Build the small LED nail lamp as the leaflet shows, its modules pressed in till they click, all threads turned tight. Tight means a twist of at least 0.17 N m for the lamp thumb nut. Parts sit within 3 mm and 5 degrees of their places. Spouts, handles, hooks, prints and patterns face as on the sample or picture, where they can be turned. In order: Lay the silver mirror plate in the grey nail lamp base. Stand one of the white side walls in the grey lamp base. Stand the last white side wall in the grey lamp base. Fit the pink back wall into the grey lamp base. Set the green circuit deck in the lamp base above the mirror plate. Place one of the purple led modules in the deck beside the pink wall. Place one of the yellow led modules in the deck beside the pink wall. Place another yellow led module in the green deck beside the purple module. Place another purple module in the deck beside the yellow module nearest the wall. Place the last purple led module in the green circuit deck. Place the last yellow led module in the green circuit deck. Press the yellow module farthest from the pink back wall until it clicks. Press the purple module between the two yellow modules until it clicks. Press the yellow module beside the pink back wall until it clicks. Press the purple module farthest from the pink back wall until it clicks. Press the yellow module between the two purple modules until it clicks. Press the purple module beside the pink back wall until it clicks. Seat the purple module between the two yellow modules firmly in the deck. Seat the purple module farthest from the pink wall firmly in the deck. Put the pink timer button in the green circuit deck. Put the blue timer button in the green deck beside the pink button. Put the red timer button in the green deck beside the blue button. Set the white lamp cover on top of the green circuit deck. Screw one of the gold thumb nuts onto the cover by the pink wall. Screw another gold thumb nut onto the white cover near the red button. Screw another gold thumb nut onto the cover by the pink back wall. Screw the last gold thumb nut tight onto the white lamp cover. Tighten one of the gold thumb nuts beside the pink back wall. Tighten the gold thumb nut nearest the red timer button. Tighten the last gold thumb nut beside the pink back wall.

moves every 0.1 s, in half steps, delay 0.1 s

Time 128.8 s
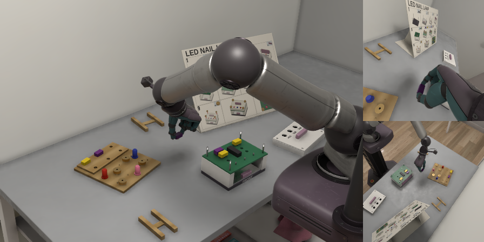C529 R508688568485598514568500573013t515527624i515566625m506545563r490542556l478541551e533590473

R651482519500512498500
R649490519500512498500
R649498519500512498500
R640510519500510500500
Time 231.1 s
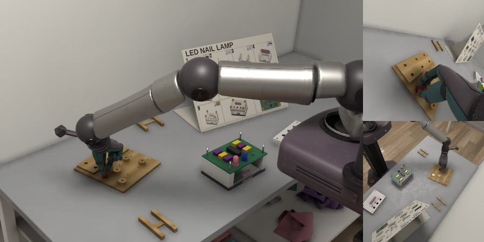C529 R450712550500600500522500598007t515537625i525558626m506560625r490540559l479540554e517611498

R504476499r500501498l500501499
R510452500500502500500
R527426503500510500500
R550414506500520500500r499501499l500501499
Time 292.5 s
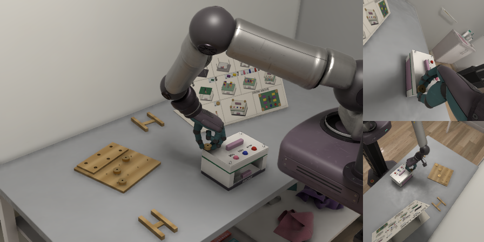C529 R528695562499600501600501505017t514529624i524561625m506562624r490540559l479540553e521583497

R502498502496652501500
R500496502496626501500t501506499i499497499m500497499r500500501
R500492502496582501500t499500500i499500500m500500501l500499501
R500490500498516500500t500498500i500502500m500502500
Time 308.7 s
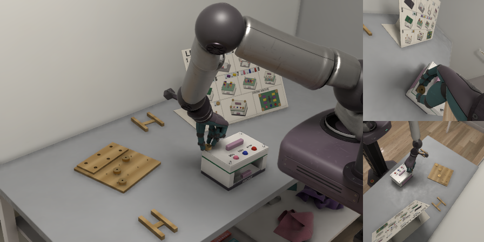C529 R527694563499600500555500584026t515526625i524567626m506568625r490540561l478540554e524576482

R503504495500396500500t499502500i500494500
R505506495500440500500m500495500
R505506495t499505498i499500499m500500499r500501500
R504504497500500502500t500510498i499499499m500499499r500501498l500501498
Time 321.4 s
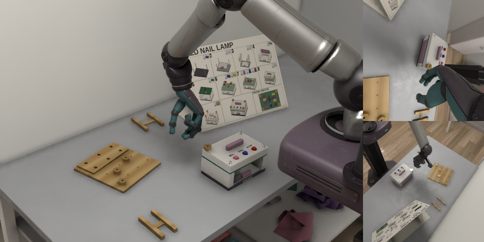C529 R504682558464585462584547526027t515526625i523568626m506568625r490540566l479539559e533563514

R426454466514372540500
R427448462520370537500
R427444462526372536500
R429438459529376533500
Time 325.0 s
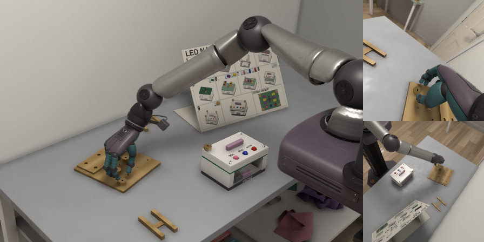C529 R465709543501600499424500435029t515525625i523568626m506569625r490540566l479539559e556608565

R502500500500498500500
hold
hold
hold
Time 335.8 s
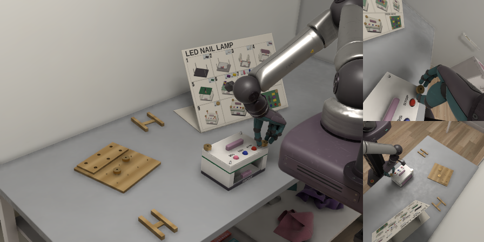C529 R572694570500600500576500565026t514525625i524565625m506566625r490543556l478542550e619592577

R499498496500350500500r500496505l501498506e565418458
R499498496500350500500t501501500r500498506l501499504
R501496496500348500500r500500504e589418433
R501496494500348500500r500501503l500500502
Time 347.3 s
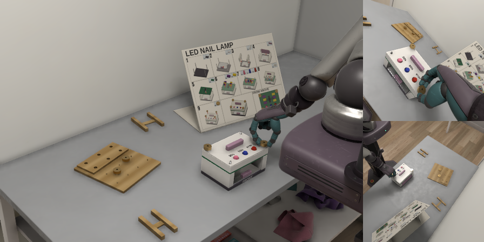C529 R571695569499600499411500546018t514528624i523561624m506562625r491540563l479540556e645570559

R506500499499652496500t504515496i500500501l500500498
R505500497499650496500r499500497l500501498e401572567
R505500495499650496500i500499500l500501498
R503498495499650496500r500501498l500501498e418586549
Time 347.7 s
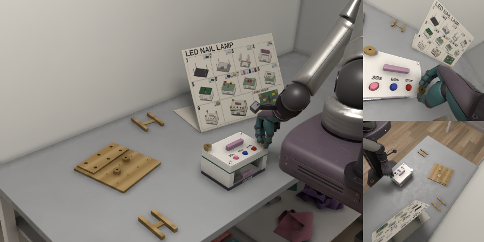C529 R571695570498600500485500599018t514528624i523561625m507561625r491540559l479540554e630576569

R501498494499652496500i500498499m499494497
R501498494499644496500e451580530
R501498494499628496500r499501499l500501499
R501498494500606498500e484558513
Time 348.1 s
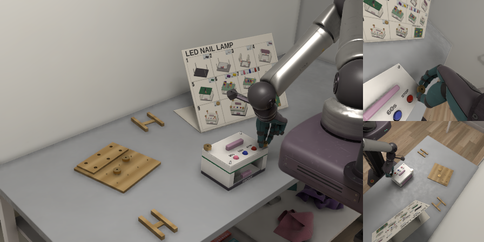C529 R571695570499600500554500584018t515529624i523561624m506561625r490541557l478541552e619589576

R501498496498582498500
R499498496498556500500t500508498i500499500m500496498r500502499
R499498496498532500500
hold
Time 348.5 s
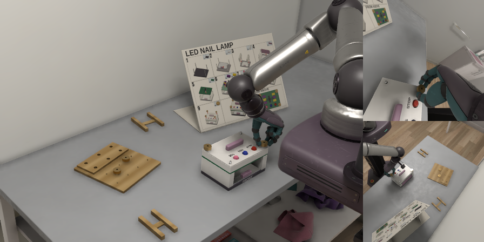C529 R571695569500600500593500538018t516529624i524562625m506562625r490542556l478542551e617596578

Rm500495498
hold
R502498498
Rt499506499m500496499
R502494498t500502500i500499500m500499500
R501492496500492500500t500499500i500501500m500501500
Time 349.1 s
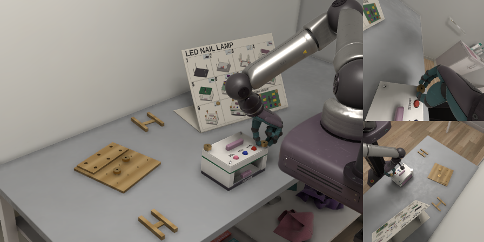C529 R571695569500600500595500532018t516529624i524563625m506562625r490543556l478542551e617597578

R501492496500454500500t500497500i500503500m500503500e499478496
R502494498502410500500i500503500e507462493
R502496498502374500500
R502498498500358500500m500503500r500499502l500499501
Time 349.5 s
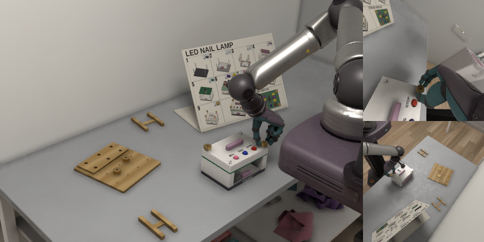C529 R572694569500600500587500550023t516527624i524566625m506565626r490543556l478542551e617594577

R502498498500352500500i500501500r500498506l501498505e549420468
R502496498500350500500t499499500i500501500r500499504l500498503
R501496496500350500500r500499503l501498506e583418447
R501496496500350500500r500500502
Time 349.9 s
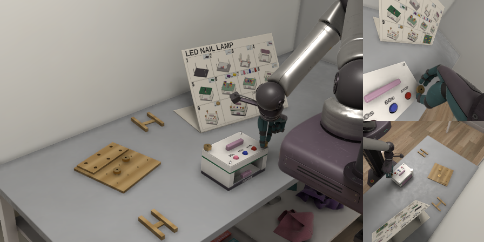C529 R571694570500600500525500597026t516526624i524567625m506568626r490541560l478540554e623582573

R501498496500350500500r500500503
R503498495502348500500r500500502l500500502e596446430
R505500495502348500500r500500502
R507500496500348500500
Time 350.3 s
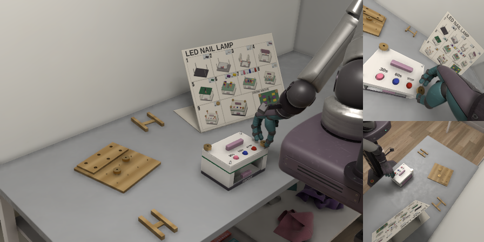C529 R570693570500600500445500584027t515525624i524567625m506568626r490541563l479539558e636569563

R510500498500350500500
R513500502500350498500t500501500r500499501e593574477
R513500504502350498500e565590499
R509500506500358500500t499500500i500496500m500494499r500499502e525588523
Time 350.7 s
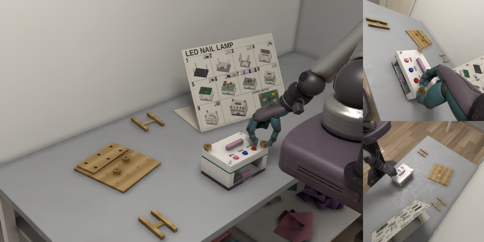C529 R570694568500600500401500515027t515525624i524567625m506568626r490541564l478539559e651573556

R505502505498398500500e507566525
R501506504498442502500t500499500i500496500m500494500
Rt500503500i499500500m500500499
R500504500500500500500t501507499i499499500m500498499r500500498l501500499
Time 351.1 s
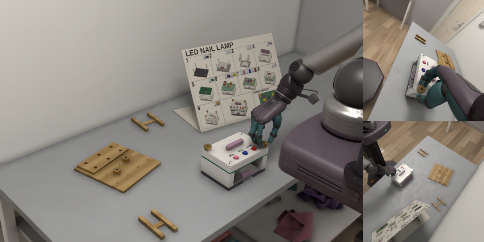C529 R572694569500600500412500453024t515525624i524564625m506564625r490540566l478539559e655584559

R502502500500546500500t501512497i499497499m500496498r500500497l501500497
R502500498500592500500t501512496i499495498m500495498r500500497
R499498496500628500500t501508498i500496499m500495499r500500497
R499498496500642500500t501507499r500500497l501501498
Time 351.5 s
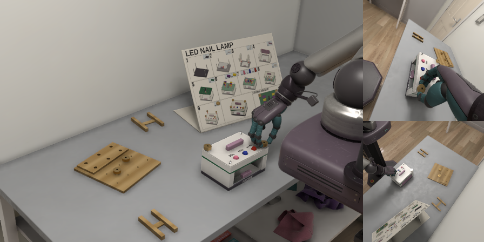C529 R572695569500600500405500469018t515530623i523563625m507563625r490540563l479539557e656583557

R497496496500648502500t502508498i500496499r500500497l501501498e419420514
R500496498500650502500t503511497m499495498r500500497l500500498
R502498500502652500500t504514496r500500497l500500498e399480547
R504498499502652498500l500500498
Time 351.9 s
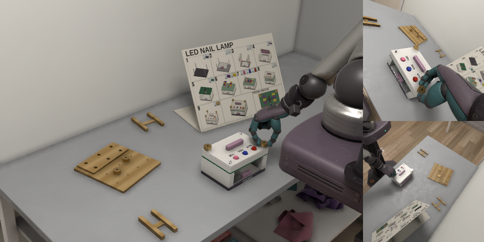C529 R571695569499600499407500536018t513528624i524561624m507562625r490540561l479540555e646570558

R505500497501652496500r500501498l500501498e399544567
R505500497501652496500
R505500495499650496500r500501499l500501499e405578564
R503498495499650496500r499501499l500501499
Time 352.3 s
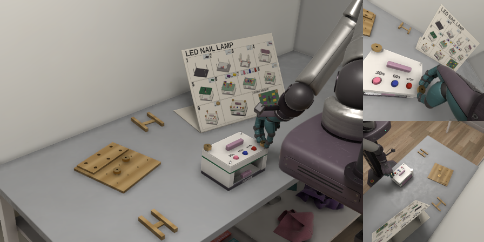C529 R571695570498600500475500597018t514528624i524561624m506562624r491540558l479540552e631574567

R501498496499650496500t503513497e428586545
R501498494499648496500r499501499l500501499
R499498494500636498500e464576526
R499498494500618498500
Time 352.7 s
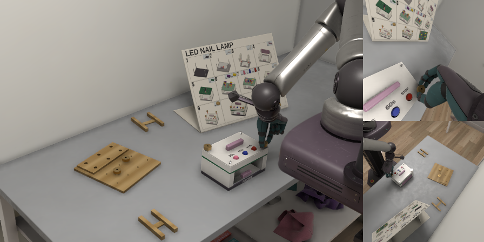C529 R572695570499600500554500584017t515529624i524561624m506562624r490541557l478542551e619587575

R499498496500594498500i499496499r500502499
R499498496498572498500
R499498496498544500500
Rt501508498i499497499m500497499
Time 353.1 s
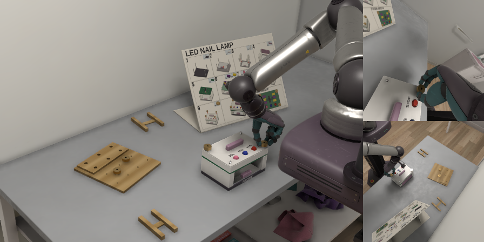C529 R571695569500600501591499541017t516530624i524562625m506562624r490543556l478542551e617595578

R502498498500508500500t500507498
hold
Rt500508498
Rt500510497i499496499m500496498
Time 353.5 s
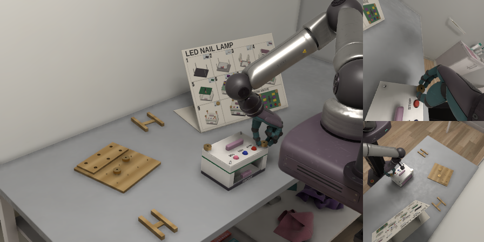C529 R571695569500600500595500532018t516529624i524563625m506562625r490543556l478542551e617596578

Rt500505499i500498500m500498499
R501494496t501500500i501500500m500500501
R501492496500476500500t500498500i500502500m500502500e506490499
R504492497500432502500t500497500i500503500m500503500e507472493
R504496499500390502500e514450487
R502498500500364500500e527436482
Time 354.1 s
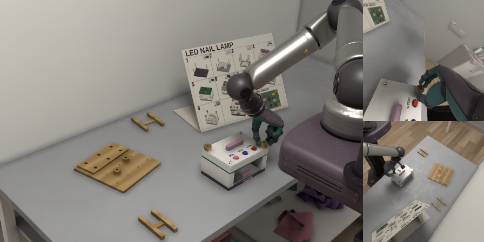C529 R572694569500600500590500543022t516527624i524565625m506564625r490543556l478542551e617595577

R502498498500354500500m500502500r500498502l500499502
R501496496500350500500i500501500m500502500r500499504l500499503e556420462
R501496496500350500500t499500500r500499503
R499496496502350500500e587416444
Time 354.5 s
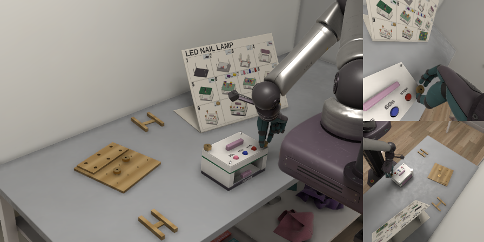C529 R572694570500600500535500594025t516526624i524566625m506567625r490542558l478541552e622584574

R499498496502350500500r500500502l500500502
R501498496502348500500e596436430
R503498495500348500500
R507500496500348500500r500500502l500500502
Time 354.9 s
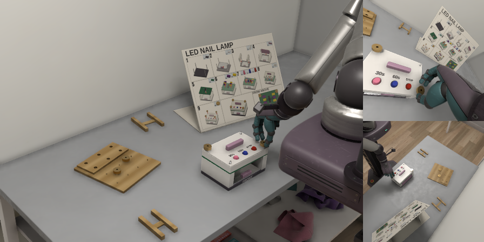C529 R571694570500600500454500589026t515526624i524567625m506567625r490542560l478541555e635571564

R510500498500348500500
R512502500500350498500l501500501
R513502504502350498500r500499501l501499500e583586487
R511500506502352498500l501499500e544594514
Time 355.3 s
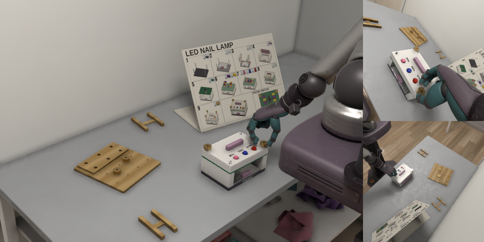C529 R570694569500600500403500525027t516525624i524567625m506567625r490542562l478541556e650571556

R507500505500376500500t499500500i500496500m501496500r500499504l501498503e513578526
R503504504498420500500t500499500
R500506502i500496500m500496500
Rt500502500i499500500m499500500
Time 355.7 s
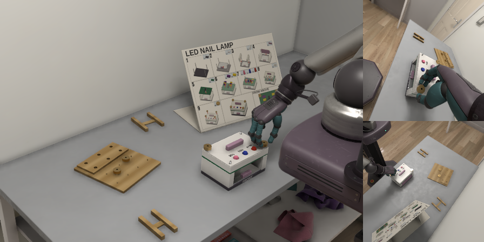C529 R572694569500600501410501456024t515526624i524564625m507565625r490541565l479539559e655584558

R500502500500522500500t501507499i499499499m500498499r500500499l500500499
R502500498500568500500t501512497i499496498m500496498r500500497l500500497
R502500498500610500500t501513497i499495499m500495498l501500497
R499498496500636502500t501508498i499496499r500500497
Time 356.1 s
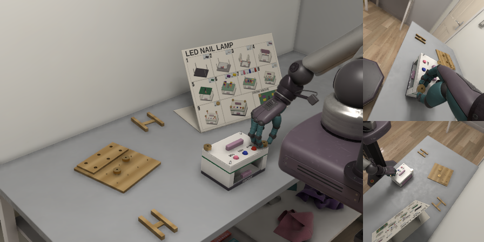C529 R572695569501600500408501461019t515529624i524563625m506564625r490541565l479539558e655584558

R497496496500646502500t502509498i499495499r500500497l501501497
R498496498500650502500t502510498m500495499e409430523
R500496500502652500500t503511497r500500497
R504498499502652500500t503513497i500498500r500500497l500500498e395496554
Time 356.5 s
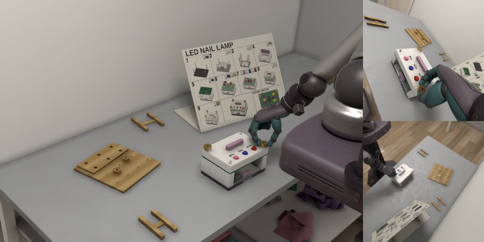C529 R571695569500600499404500526018t514529624i523562624m506563624r490541562l479539555e648571557

R504498499502652498500t504514496m500497499l500500498e397528564
R505500497501650496500r500501497
R505500497499650496500l500501498e399572563
R503500495499650496500m500497498e410582559
